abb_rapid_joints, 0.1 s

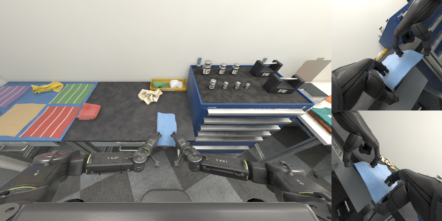R joints 27 42 -84 111 -35 -50 88, 421 -57 804, 41 17 -90, 83 34 44, 57, tips 12 4 105, 20 74 105, 5 74 106, -8 33 55, -18 33 50. L joints 37 40 -96 110 -35 -56 95, 421 49 804, 41 -16 -90, -83 33 -44, 57, tips 13 -4 105, 20 -74 105, 5 -74 106, -8 -34 55, -18 -33 50. Torso joints 782. Base. Head 0 50. Camera 130 0 1447, 64 0 -77, 0 -100 0
T_ROB_R: MoveAbsJ [27.5,41.5,-84.2,110.9,-35.4,-50.4,88.2], vmax, fine, tool0;
T_ROB_R: g_MoveTo 57.4;
T_ROB_R: Set_thumb [12.3,4.1,104.7];
T_ROB_R: Set_index [20.0,74.2,105.1];
T_ROB_R: Set_middle [5.2,74.1,105.6];
T_ROB_R: Set_ring [-8.3,33.5,55.4];
T_ROB_R: Set_little [-18.2,33.2,50.3];
T_ROB_L: MoveAbsJ [36.6,39.9,-95.5,110.3,-34.9,-56.2,95.3], vmax, fine, tool0;
T_ROB_L: g_MoveTo 57.0;
T_ROB_L: Set_thumb [12.8,-4.5,104.7];
T_ROB_L: Set_index [20.0,-74.2,105.2];
T_ROB_L: Set_middle [5.0,-73.9,105.6];
T_ROB_L: Set_ring [-8.4,-33.6,55.1];
T_ROB_L: Set_little [-17.8,-32.7,50.2];
Set_torso [781.5];
Set_base [0.0,0.0,0.0];
Set_head [-0.1,50.1];

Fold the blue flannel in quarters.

T_ROB_R: MoveAbsJ [25.3,42.2,-84.0,112.2,-41.4,-51.2,90.7], vmax, fine, tool0;
T_ROB_R: g_MoveTo 57.1;
T_ROB_R: Set_thumb [12.4,4.2,104.8];
T_ROB_R: Set_index [19.9,74.4,105.2];
T_ROB_R: Set_middle [5.2,73.3,105.5];
T_ROB_R: Set_ring [-8.3,33.4,55.3];
T_ROB_R: Set_little [-18.1,33.2,50.4];
T_ROB_L: MoveAbsJ [34.9,40.7,-95.5,111.9,-39.6,-57.5,96.9], vmax, fine, tool0;
T_ROB_L: g_MoveTo 56.5;
T_ROB_L: Set_index [19.8,-74.5,105.3];
T_ROB_L: Set_middle [4.6,-73.4,105.9];
T_ROB_L: Set_little [-17.2,-32.6,50.1];
Set_head [0.0,50.1];
